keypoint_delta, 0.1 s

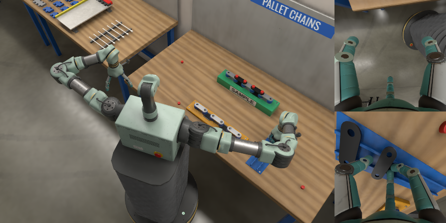R 566 1449 758, -1 100 0, -70 0 -71, 31, tips 0 -51 147, 8 5 146, -8 5 146. L -344 1284 1095, 0 100 0, 94 0 -35, 142, tips 0 82 147, 71 -41 147, -71 -41 147. Base. Camera 2294, -3 83 56, 100 4 0

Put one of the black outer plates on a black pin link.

R500500500497500497503500504t500503502i500501500m500500500 L500500500 B500500500
